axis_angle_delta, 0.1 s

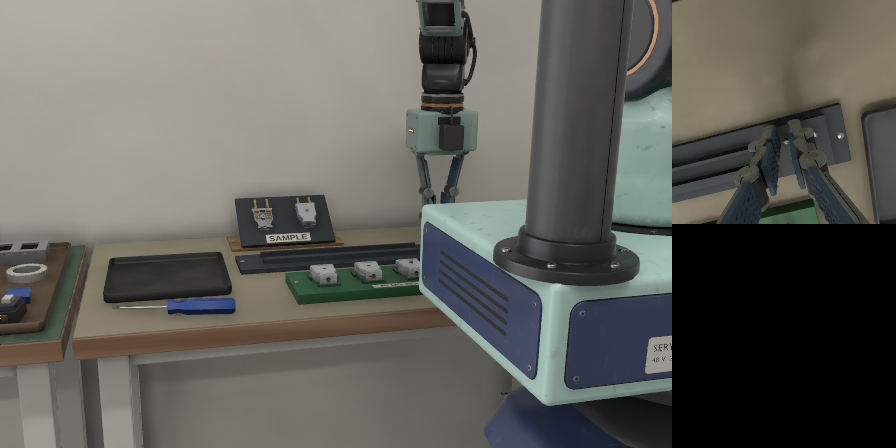R 564 -45 888, 0 -1 -100, -1 -100 0, 12. Base. Camera -486 393 1179, 94 -24 -25, -25 -97 1

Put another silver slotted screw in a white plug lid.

position: 0.0 0.0 0.0; gripper: 0.0
